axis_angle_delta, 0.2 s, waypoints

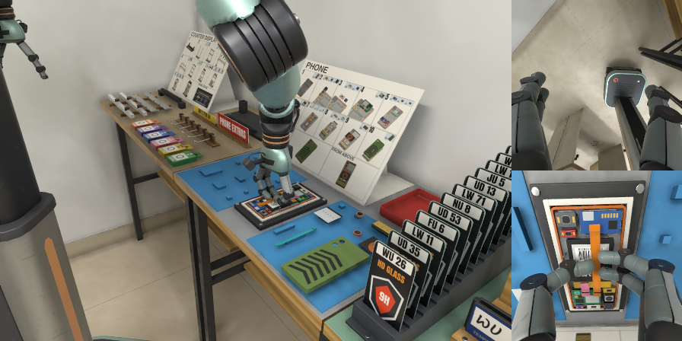R 232 -432 799, 0 1 -100, 74 67 1, 3, tips 0 -11 129, 12 10 130, -12 9 130. L 469 332 1028, 0 0 -100, 0 -100 0, 126, tips 0 75 145, 12 -74 147, -12 -74 147. Base. Camera -541 -486 1283, 88 11 -46, 12 -99 0

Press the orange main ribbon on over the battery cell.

right position: 0.0 0.0 0.0; thumb: 0.0 -0.1 0.0; index: 0.0 0.1 0.0; middle: 0.0 0.1 0.0
left position: 0.0 0.0 0.0; rotation: -0.81 0.59 -0.04 0.1
base: 0.0 0.0 0.0
